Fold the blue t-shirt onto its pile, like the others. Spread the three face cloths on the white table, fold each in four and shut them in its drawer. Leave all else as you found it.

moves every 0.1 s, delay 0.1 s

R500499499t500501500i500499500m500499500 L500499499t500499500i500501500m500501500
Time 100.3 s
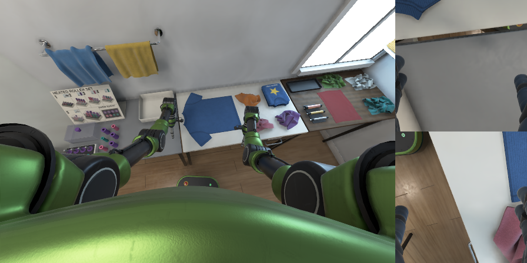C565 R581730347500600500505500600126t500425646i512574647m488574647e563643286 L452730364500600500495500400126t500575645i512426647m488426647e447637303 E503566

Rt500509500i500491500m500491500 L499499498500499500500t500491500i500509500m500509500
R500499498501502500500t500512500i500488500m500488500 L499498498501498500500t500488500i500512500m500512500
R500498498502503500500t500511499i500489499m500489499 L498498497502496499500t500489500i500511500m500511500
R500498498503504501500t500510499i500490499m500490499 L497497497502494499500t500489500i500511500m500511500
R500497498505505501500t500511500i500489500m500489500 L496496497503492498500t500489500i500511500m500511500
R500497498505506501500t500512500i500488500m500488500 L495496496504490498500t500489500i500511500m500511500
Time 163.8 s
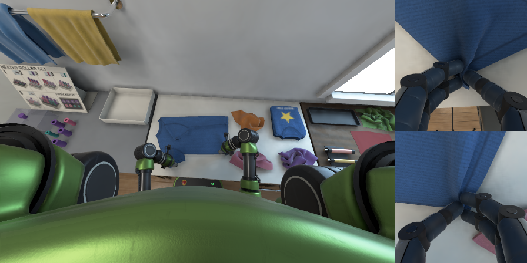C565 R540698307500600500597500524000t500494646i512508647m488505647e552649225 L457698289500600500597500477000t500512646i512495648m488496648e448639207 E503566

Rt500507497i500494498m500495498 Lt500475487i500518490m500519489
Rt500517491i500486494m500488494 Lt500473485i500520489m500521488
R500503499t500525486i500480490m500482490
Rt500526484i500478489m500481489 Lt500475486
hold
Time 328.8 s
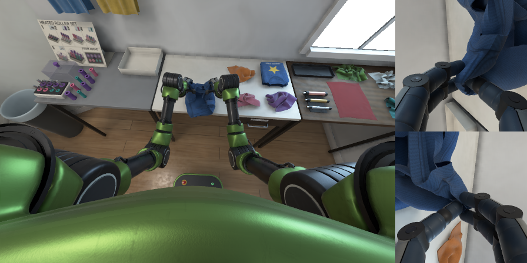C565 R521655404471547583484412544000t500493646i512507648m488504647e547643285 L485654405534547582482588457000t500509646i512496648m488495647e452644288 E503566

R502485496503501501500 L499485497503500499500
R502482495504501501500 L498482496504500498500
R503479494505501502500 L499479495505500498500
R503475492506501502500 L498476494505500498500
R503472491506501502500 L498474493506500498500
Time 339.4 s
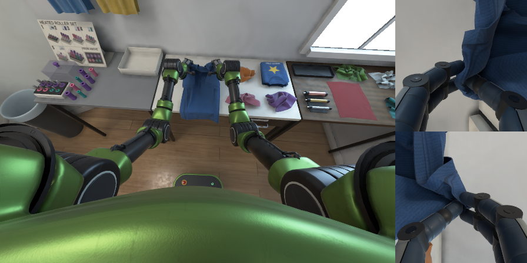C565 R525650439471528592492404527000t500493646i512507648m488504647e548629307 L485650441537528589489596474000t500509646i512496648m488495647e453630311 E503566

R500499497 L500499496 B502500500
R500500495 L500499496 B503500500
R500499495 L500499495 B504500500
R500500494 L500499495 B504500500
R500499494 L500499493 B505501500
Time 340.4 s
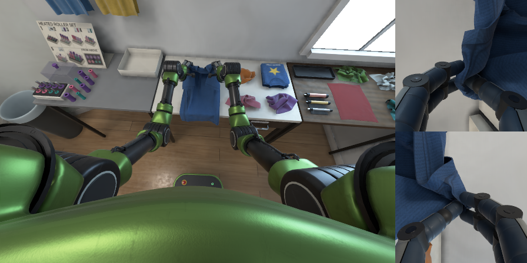C565 R525649435471528592492404526000t500493646i512507648m488504647e548632304 L486650437537528589489596475000t500509646i512496648m488495647e453633308 E503566

R499498489 L500499489 B508500500
R500499489 L500499488 B509500500
R501499488 L500499488 B509501500
R501499487 L500499487 B510501500
R500500487 L500499487 B511500500
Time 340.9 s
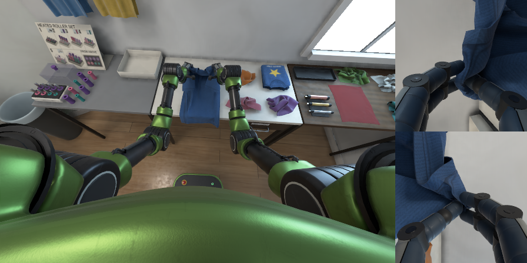C565 R525650431471528592492404527000t500493646i512507648m488504647e548635300 L486650433537528589489596475000t500509646i512496648m488495647e452636304 E503566

R499499486 L500499486 B511500500
R500499486 L501500486 B511501500
R500499484 L500499485 B512501500
R500499484 L500498484 B513501500
R500500484 L500500484 B513501500
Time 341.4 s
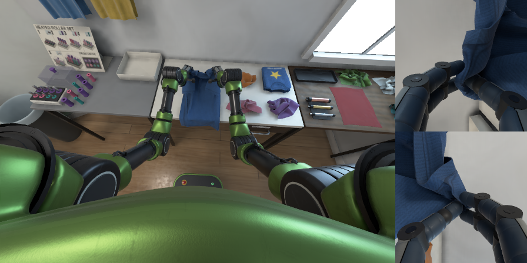C565 R525649425471528592492404527000t500493646i512507648m488504647e549639295 L486650427537528589489596475000t500509646i512496648m488495647e452639299 E503566

R500499484 L500499484 B513501500
R500499483 L500499483 B514501500
R500499482 L500498482 B515501500
R500499482 L500500482 B515501500
R500500482 L500500482 B515501500
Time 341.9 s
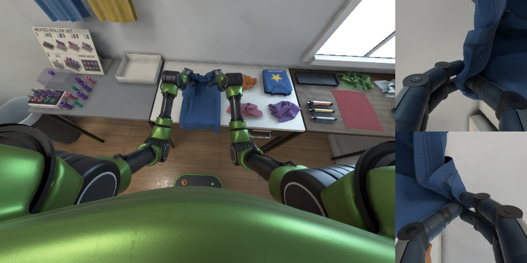C565 R525650418471528592492404527000t500493646i512507648m488504647e549642289 L486650419537528589489596474000t500509646i512496648m488495647e451642293 E503566

R501499481 L500499481 B515501500
R501499481 L500499480 B515501500
R501499480 L501499480 B515501500
R500499480 L501499480 B516501500
R500500480 L501499480 B517501500
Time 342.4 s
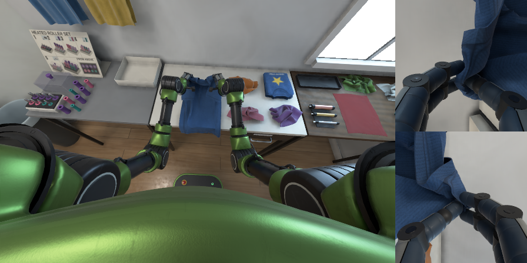C565 R526650409471528592492404527000t500493646i512507648m488504647e550645281 L486650411537528589489596474000t500509646i512496648m488495647e450645286 E503566

R500499481 L500500480 B517501500
R500500480 L500500480 B516501500
R500499479 L500499479 B517501500
R500499478 L500498478 B517501500
R500499479 L500499479 B517501500
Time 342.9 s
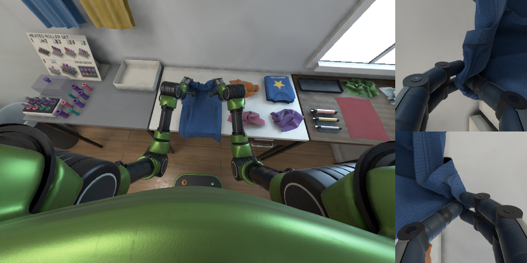C565 R526650400471528592492404527000t500493646i512507648m488504647e550648274 L486650402537528589489596475000t500509646i512496648m488495647e449648278 E503566

R500500479 L500500480 B517501500
R500499479 L500500479 B517501500
R500499479 L501499479 B517501500
R500499478 L500499478 B518501500
R500499478 L500499478 B518501500
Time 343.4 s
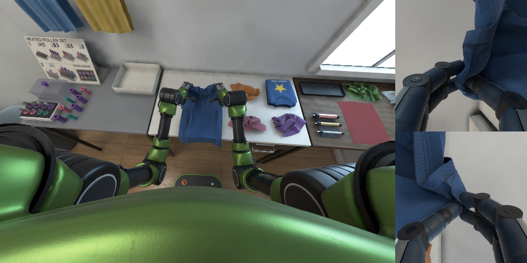C565 R526650391471528592492404527000t500493646i512507648m488504647e551650265 L486650393537528588489596474000t500509646i512496648m488495647e448650270 E503566

R500500479 L500500479 B517501500
R500500479 L500499479 B517501500
R500499479 L500499479 B517501500
R500499479 L501499479 B517501500
R501499479 L501499479 B517501500
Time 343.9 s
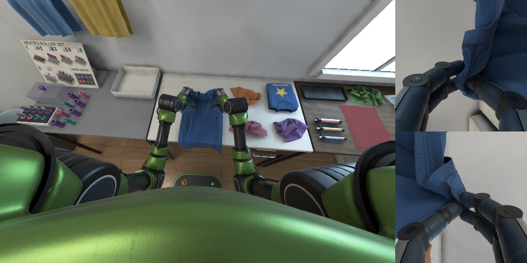C565 R526650382471528592492404527000t500493646i512507648m488504647e552651257 L486650384537528589489596474000t500509646i512496648m488495647e446651262 E503566

R501500479 L500499479 B517501500
R500500480 L500499480 B516501500
R500499480 L500499480 B516501500
R500499480 L500500480 B516501500
R500499480 L500499480 B516501500
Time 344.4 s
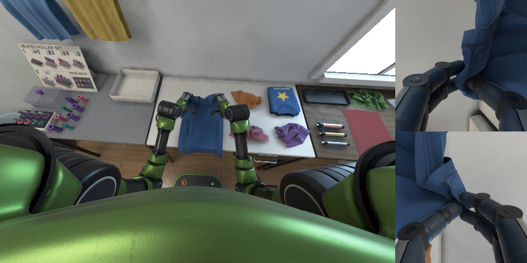C565 R526650373471528592492404527000t500493646i512507648m488504647e553652248 L486650375537528588489596474000t500509646i512496648m488495647e444652254 E503566

R500499481 L500500481 B516501500
R500499481 L500499481 B515501500
R500499482 L501500481 B515501500
R500500481 L501499481 B515501500
R500499482 L500499482 B514501500
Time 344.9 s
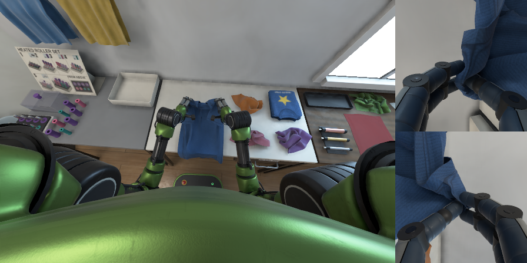C565 R526650364471528592492404527000t500493646i512507648m488504647e555652240 L486650366537528589489596474000t500509646i512496648m488495647e441652247 E503566

R500500483 L500499483 B514501500
R500499483 L500499483 B514501500
R500500484 L500500484 B513501500
R500499484 L500500485 B512501500
R500499484 L500499484 B512501500
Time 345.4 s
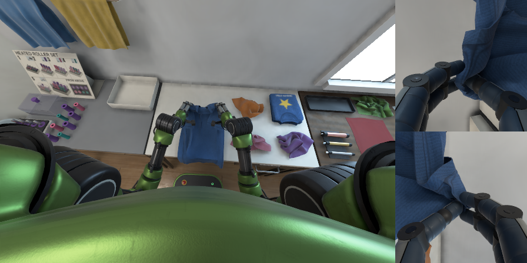C565 R526650357471528592492404527000t500493646i512507648m488504647e557651233 L486650359537528589489596474000t500509646i512496648m488495647e438651240 E503566

R500499485 L500499485 B512501500
R500500486 L500500486 B511500500
R500500487 L500500487 B510500500
R501499487 L501499487 B510501500
R501499487 L500499487 B510501500
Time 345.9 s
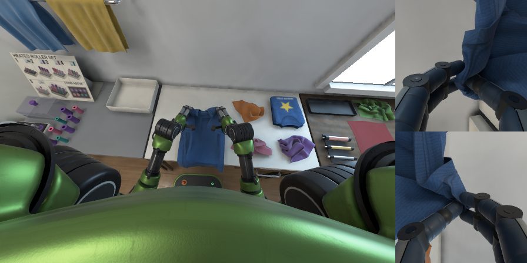C565 R526650351471528592492404527000t500493646i512507648m488504647e559649226 L487650353537528588489596474000t500509646i512496648m488495647e436650235 E503566

R500500488 L499499488 B509500500
R499500489 L500499489 B508500500
R500499490 L501500489 B508501500
R500499490 L501499490 B508501500
R500499492 L500500492 B507500500
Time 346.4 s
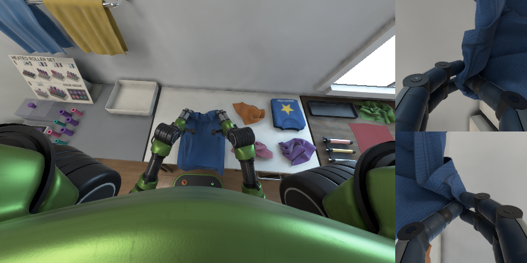C565 R526650346471528592492404527000t500493646i512507648m488504647e560648221 L487650348537528589489596474000t500509646i512496648m488495647e432649231 E503566

R500499492 L499500493 B506500500
R501500493 L500500493 B505501500
R500500493 L500499493 B505501500
R499499494 L500499493 B504500500
R499499495 L500499495 B503500500
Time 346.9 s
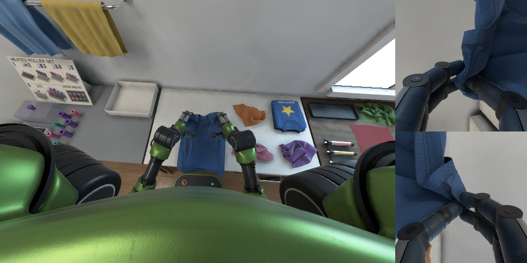C565 R526650343471528592492404527000t500493646i512507648m488504647e561647218 L487650345537528589489596474000t500509646i512496648m488495647e430648228 E503566

R500500496 L500500496 B503500500
R501500496 L500499497
L500500498 B502500500
R500499498 L500499498
hold
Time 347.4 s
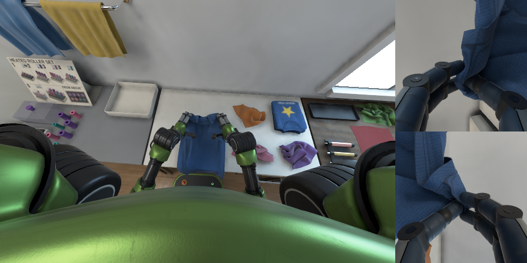C565 R527650341471528592492404527000t500493646i512507648m488504647e562646216 L487650343537528588489596474000t500509646i512496648m488495647e429647227 E503566

hold
hold
hold
hold
R499500503 L499500503
R499500507 L499500507
